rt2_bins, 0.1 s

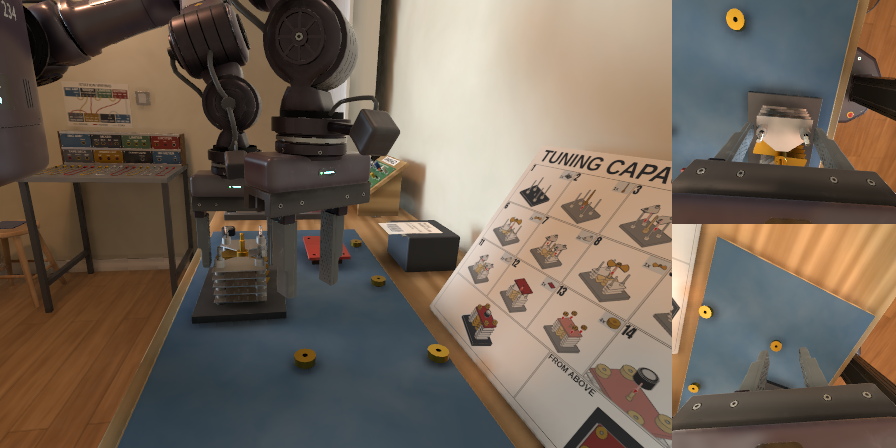R 456 -236 993, 0 0 -100, -92 -39 0, 40. L 397 -51 946, 0 0 -100, -99 11 0, 79. Base. Camera 380 -562 1148, 29 91 -29, 96 -29 4

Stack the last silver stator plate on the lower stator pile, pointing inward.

0 128 128 128 128 128 128 163 128 128 129 128 128 128 60 128 128 128
